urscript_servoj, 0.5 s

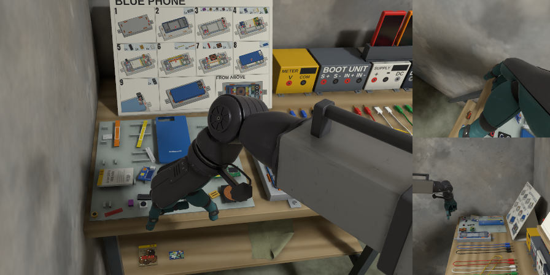R joints 36 80 119 25 -65 -68, 598 -315 66, -12 -11 -99, 91 38 -15, 63, tips 15 -9 122, 16 102 119, 6 36 87, -8 31 78, -18 33 70. Torso joints 680. Base. Camera 487 55 588, 15 -74 -65, -97 -25 6
servoj([0.6318, 1.4036, 0.119, 0.4359, -1.1318, -1.1841])
rq_move(81)
set_thumb([0.015, -0.009, 0.122])
set_index([0.016, 0.102, 0.119])
set_middle([0.006, 0.036, 0.087])
set_ring([-0.008, 0.031, 0.078])
set_little([-0.018, 0.033, 0.070])
set_torso([0.680])
set_base([0.000, 0.000, 0.0000])

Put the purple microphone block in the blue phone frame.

servoj([0.6199, 1.4031, 0.127, 0.3825, -1.0359, -0.8704])
rq_move(158)
set_thumb([0.015, 0.011, 0.111])
set_index([0.015, 0.083, 0.111])
set_little([-0.018, 0.033, 0.071])
